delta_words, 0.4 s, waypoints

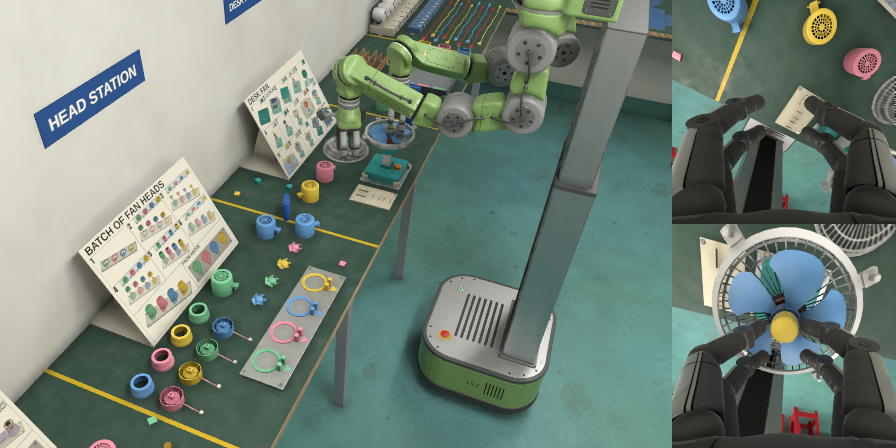R 221 1008 1708, 1 100 -4, 12 4 99, 34, tips 18 -25 147, 18 25 146, -18 25 146, -18 -25 146. L 58 977 1513, 0 100 0, -13 0 99, 39, tips 18 28 146, 18 -27 147, -18 -28 146, -18 28 147. Base. Camera 1197, 2 64 77, 100 -3 0

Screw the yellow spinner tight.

R up 1 away 7 ccw 26t500500500i500501500m500499500r500500500 L right 0 tipaway 0 open 1t500500501i500501500m500500500r500500499
